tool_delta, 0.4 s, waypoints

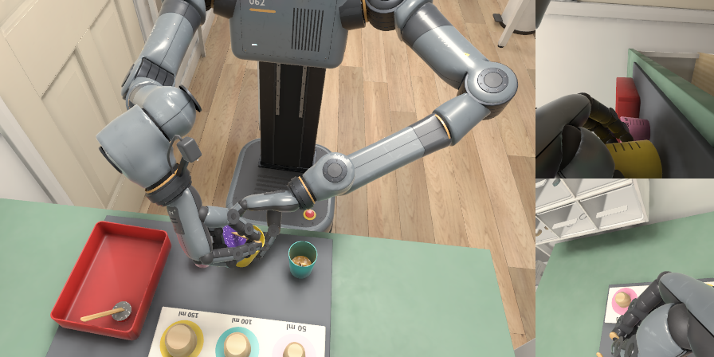R -24 536 294, 81 56 19, -15 51 -85, 0, tips 17 39 123, 24 51 125, 6 51 125, -14 43 56. L -45 697 374, -39 62 -69, 92 24 -31, 44, tips 17 -14 124, 26 -73 125, 6 -75 124, -15 -74 120. Camera 752, 0 79 61, 100 0 0

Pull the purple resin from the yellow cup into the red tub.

R431522410480517498500t505527487i499483492m500486492r500501500 L502521508485500522485t506455485i498526492m500513497r500505499
